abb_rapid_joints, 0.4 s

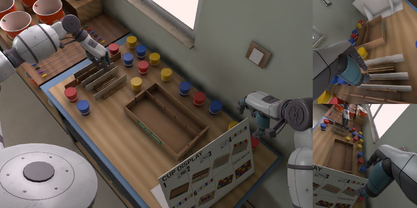R joints 141 73 -78 105 112 -79 -14, 653 -359 389, 0 0 -100, 64 77 0, 48, tips 22 11 153, 22 104 155, 8 55 93. L joints 110 59 -74 78 123 -75 -70, 786 363 112, 3 -12 -99, -11 99 -12, 3, tips 21 -41 153, 24 -75 155, 9 -54 92. Torso joints 332. Camera 112 -285 1169, 49 24 -84, 48 -88 2
T_ROB_R: MoveAbsJ [140.6,73.3,-78.2,104.8,112.1,-79.5,-13.9], vmax, fine, tool0;
T_ROB_R: g_MoveTo 48.4;
T_ROB_R: Set_thumb [21.8,10.6,153.4];
T_ROB_R: Set_index [21.8,104.3,154.6];
T_ROB_R: Set_middle [8.5,54.6,92.5];
T_ROB_L: MoveAbsJ [109.9,59.4,-73.6,78.4,122.6,-75.1,-70.4], vmax, fine, tool0;
T_ROB_L: g_MoveTo 2.6;
T_ROB_L: Set_thumb [21.5,-41.3,153.4];
T_ROB_L: Set_index [24.1,-74.6,154.9];
T_ROB_L: Set_middle [8.7,-54.1,92.4];
Set_torso [332.3];

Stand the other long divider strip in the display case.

T_ROB_R: MoveAbsJ [140.5,73.4,-78.3,104.9,112.1,-79.4,-14.0], vmax, fine, tool0;
T_ROB_R: g_MoveTo 48.3;
T_ROB_R: Set_thumb [21.8,11.0,153.4];
T_ROB_R: Set_index [21.9,104.6,154.6];
T_ROB_R: Set_middle [8.5,54.6,92.4];
T_ROB_L: MoveAbsJ [110.2,55.4,-73.8,64.4,124.0,-89.6,-87.6], vmax, fine, tool0;
T_ROB_L: g_MoveTo 2.5;
T_ROB_L: Set_thumb [21.6,-42.2,152.8];
T_ROB_L: Set_middle [8.7,-54.3,92.3];
Set_torso [333.8];
